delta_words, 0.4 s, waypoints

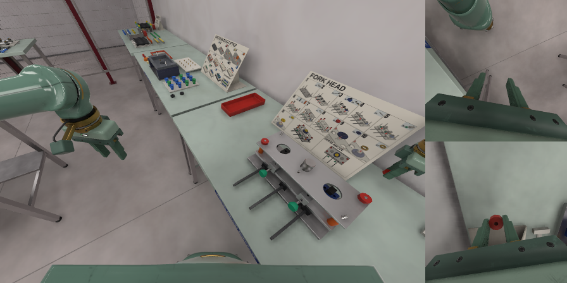R 661 474 260, 0 100 0, -77 0 -64, 28. L -300 348 255, -1 100 -1, -99 0 15, 46. Base. Head 0 49. Camera 552, 0 75 66, 100 0 0

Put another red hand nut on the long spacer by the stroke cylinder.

R left 43 up 157 away 21 cw 3 close 10 L right 0 B500500500
